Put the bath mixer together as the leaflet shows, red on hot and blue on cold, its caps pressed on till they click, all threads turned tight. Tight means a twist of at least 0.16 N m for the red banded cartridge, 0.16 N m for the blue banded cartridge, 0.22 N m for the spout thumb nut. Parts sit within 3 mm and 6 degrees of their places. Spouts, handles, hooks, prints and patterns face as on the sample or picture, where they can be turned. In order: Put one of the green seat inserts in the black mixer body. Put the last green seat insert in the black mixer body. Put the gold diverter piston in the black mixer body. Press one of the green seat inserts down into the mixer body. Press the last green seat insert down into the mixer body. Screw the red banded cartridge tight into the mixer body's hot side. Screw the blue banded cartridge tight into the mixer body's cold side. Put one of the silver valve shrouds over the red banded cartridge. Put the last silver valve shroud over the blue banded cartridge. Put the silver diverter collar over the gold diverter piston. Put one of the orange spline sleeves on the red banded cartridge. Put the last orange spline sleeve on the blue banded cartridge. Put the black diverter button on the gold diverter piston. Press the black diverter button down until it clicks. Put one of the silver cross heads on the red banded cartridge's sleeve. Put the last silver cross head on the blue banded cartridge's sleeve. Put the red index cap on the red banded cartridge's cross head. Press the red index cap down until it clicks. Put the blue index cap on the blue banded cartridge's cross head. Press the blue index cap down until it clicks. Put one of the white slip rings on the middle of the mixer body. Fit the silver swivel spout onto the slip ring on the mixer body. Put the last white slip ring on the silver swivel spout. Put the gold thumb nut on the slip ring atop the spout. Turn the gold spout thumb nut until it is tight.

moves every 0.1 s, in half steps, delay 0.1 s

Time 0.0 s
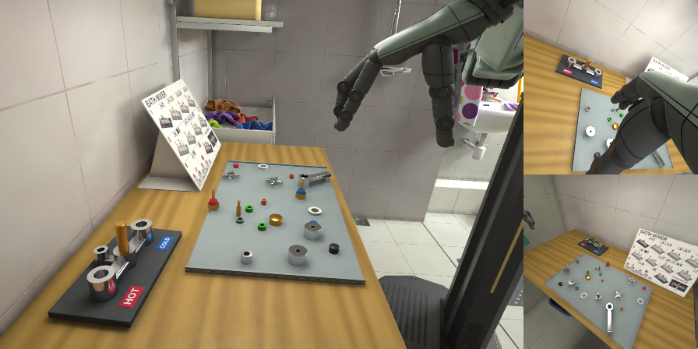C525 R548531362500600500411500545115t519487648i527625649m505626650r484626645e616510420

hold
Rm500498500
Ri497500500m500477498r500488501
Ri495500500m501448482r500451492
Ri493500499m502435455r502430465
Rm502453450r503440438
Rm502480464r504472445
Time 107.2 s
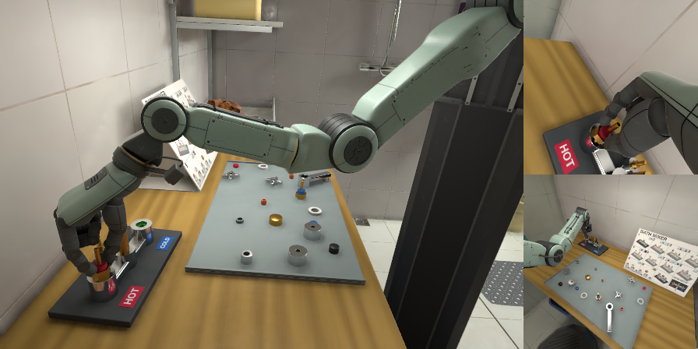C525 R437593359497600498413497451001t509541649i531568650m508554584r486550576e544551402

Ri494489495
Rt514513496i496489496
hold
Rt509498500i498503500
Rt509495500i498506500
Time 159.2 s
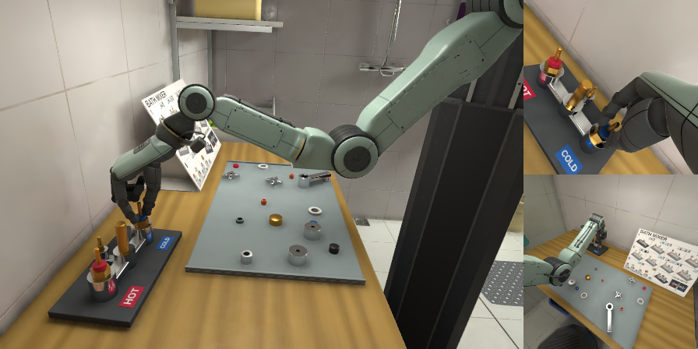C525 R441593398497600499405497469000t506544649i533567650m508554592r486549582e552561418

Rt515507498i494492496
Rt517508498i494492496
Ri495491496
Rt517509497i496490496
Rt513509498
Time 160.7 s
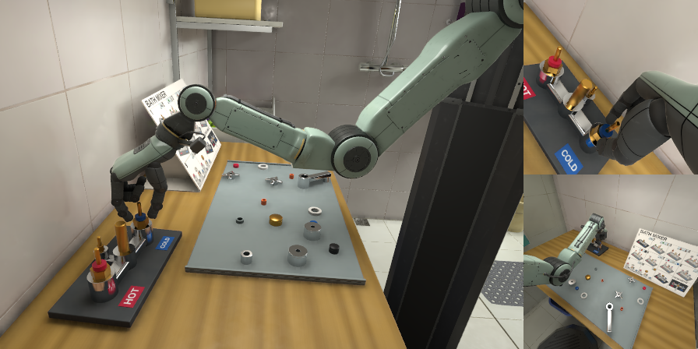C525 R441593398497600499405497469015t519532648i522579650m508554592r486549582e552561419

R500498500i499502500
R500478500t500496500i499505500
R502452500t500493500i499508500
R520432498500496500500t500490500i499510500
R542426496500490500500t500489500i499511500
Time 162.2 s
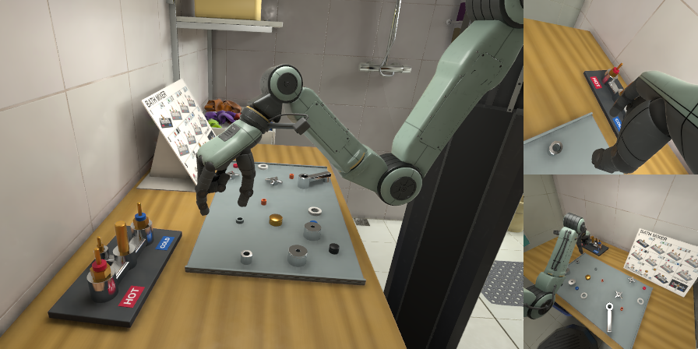C525 R489583393498600499414498449041t519515649i520597650m508552590r486548580e582577420

R603522488502488498500
R603522488500488496500
R595524489500486496500
R583528490500486496500
R558532493500490498500
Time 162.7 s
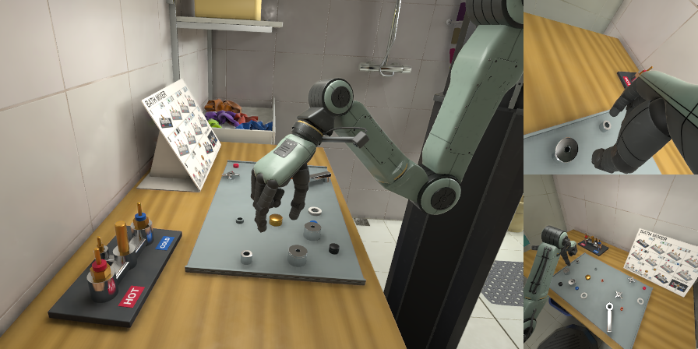C525 R516589390499600500421499439041t519515649i520597650m508552590r486548580e606583422

R532534497
R514524499500498498500
hold
hold
hold
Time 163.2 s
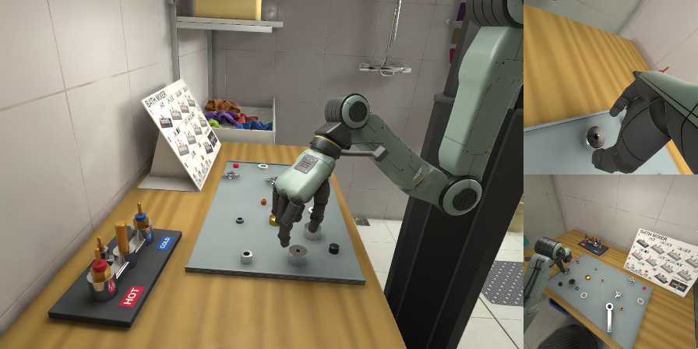C525 R525595389500600500424500435041t519515649i520597650m508552590r486548580e617583423

R500520500t501502500i500499500
R500540498t501506500i500496500
R500546498t500506500i500495500
R500544500i500495500
R500532500t500504500i500494500
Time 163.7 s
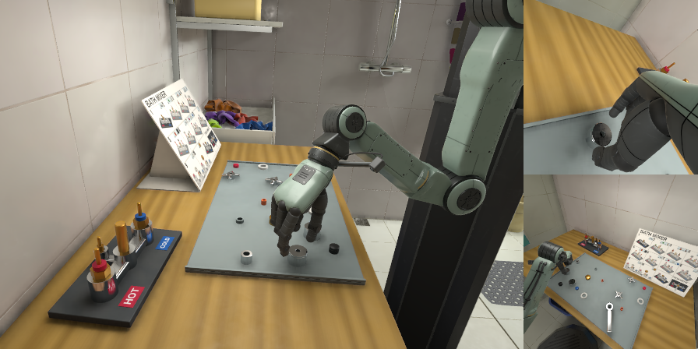C525 R525602389500600500424500435035t520519649i520594650m508552590r486548580e620583424

R500516500t500503500i500494500
R502506500t500503500i500494500
Rt500503500i500494500
R500500500t500504500i500494500
Rt500504500i500493500
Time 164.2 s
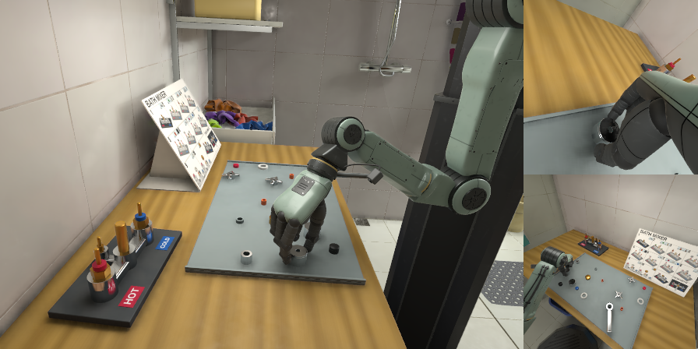C525 R525607389500600500424500435026t519524649i520586650m508552590r486548580e623583424

Rt500504500i501493500
Rt500500499i500497499
Rt501504499i501495498m500500499r500500499
Rt501509499i501492498m500500496r500500496
R500498500t501512499i501490498
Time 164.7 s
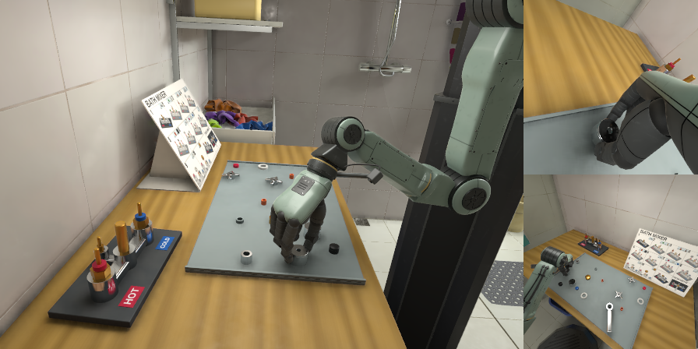C525 R525607389500600500424500435022t519525648i520580650m508552590r486548580e623583424

R498484498t501511498m500500496r500500496
R490470497t501511498i502489498m500500496r500500497
R469462489m500500496r500500497
R444460481502500500500m500500496r500501497
R423464473i501489497m500500496r500501497
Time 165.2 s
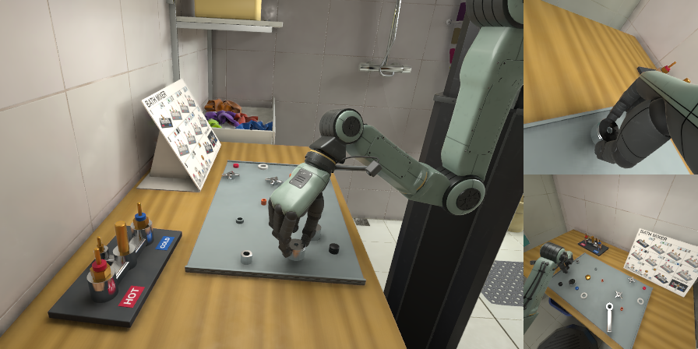C525 R522601388500600500424500435020t520527649i521580650m508553583r486548574e617583423

R411468470
R407470469m500500496r500501497
R407470469498502500500
R407470469
R407470469m500501498r500501498
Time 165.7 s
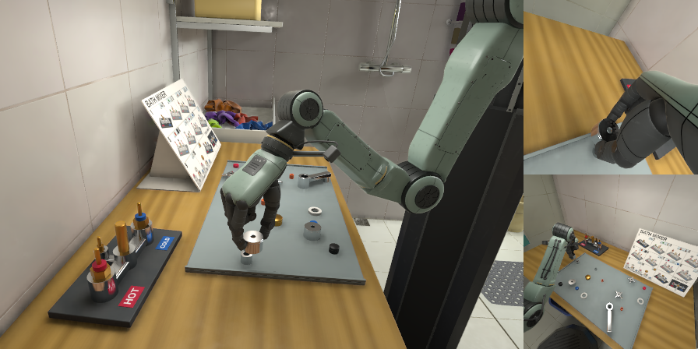C525 R498592380501600500424501435020t520527649i520580650m508553577r486550569e589580418

R406472467
R406472467
R407472469
R407472469
R407470469
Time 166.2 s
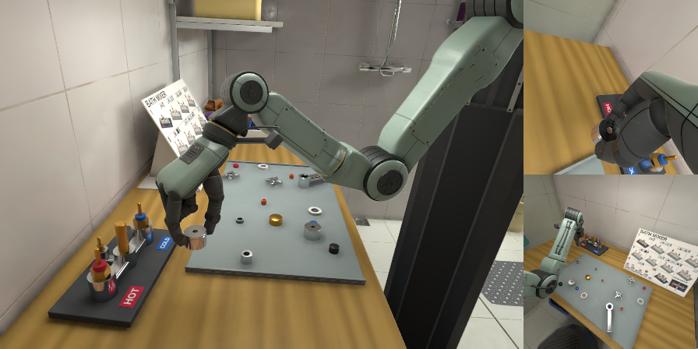C525 R472585371501600500424501436021t520527649i520580650m508554576r486551568e565569411

R407472469
R407474469
R409476468
R419484473500502504500
R436496480
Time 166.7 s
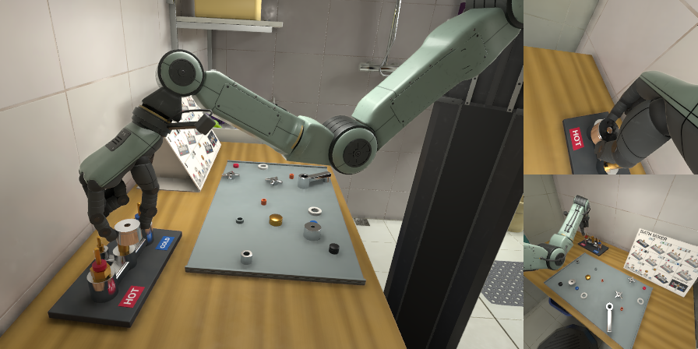C525 R446577362502600500424501436021t520527649i520580650m508554576r486551568e543550405

R463510487
R486518495
R498514500
R500506502
hold
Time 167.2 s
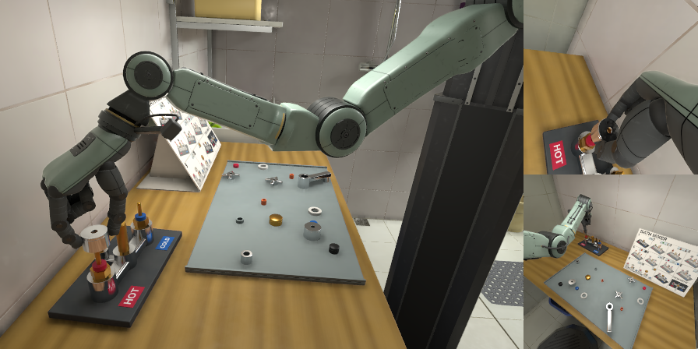C525 R437579359501600501423501436021t520527649i520580650m508554576r486551568e537543403

hold
R500512498500500502500
R500526498502500502500
R500532498502500502500
R500528500
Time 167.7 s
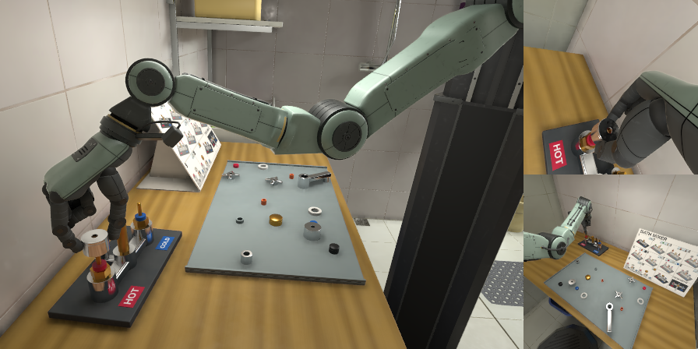C525 R437582359499600501423500436021t520527649i520580650m508554576r486551567e538544403

R500520500
R500512500
R500506500
R500504500
hold
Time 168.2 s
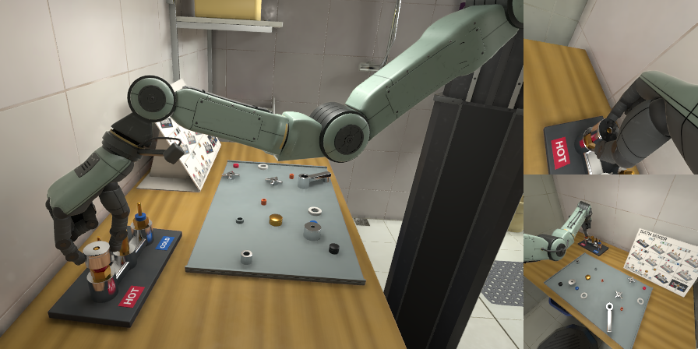C525 R437587358499600501423500436021t520527649i520580650m508554576r486551567e539545403

hold
hold
R502508500
R502516500
R500520500
R500520500
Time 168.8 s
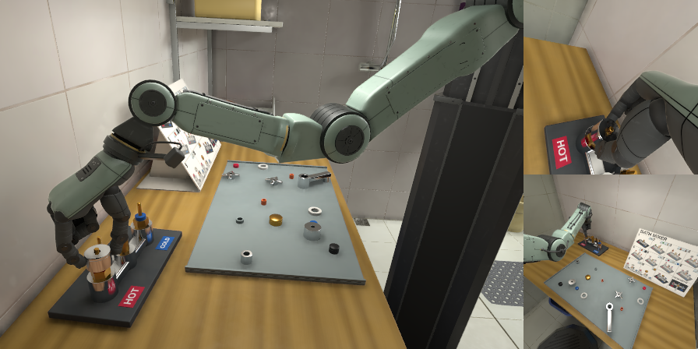C525 R437589358498600501423500436021t520527649i520580650m508554576r486551567e540546403

R500520500
R500518500
R502512500
hold
hold
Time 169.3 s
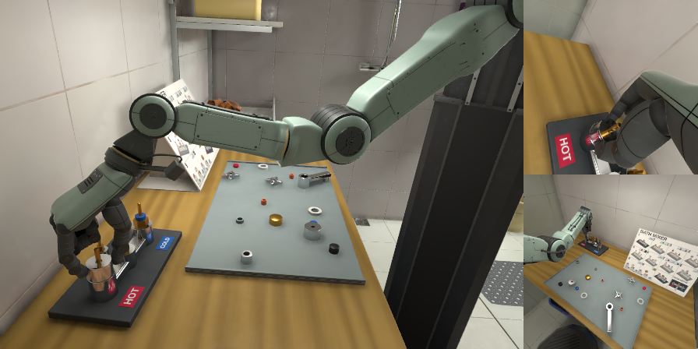C525 R437594358499600501423500436021t520527649i520580650m508554576r486551567e540546403

hold
Rt501505499i501495499
Rt500501500i500500501
R500500500t500499500i500501500
hold
Rt500499500i500500499
Rt500499500i500501500
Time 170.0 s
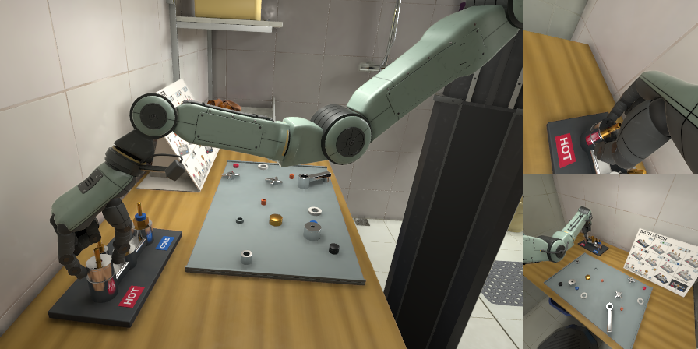C525 R437594358499600501423500436023t519525649i520582650m508554576r486551567e540547403

Rt500495500i499505500m500500501r500500501
Ri499507500m500499506r500498506
R500500500t500497500m500499507r500497508
Rt500501500m500500507r500498508
Rt500502500m499500507r500500506
Rt500502500m499500507
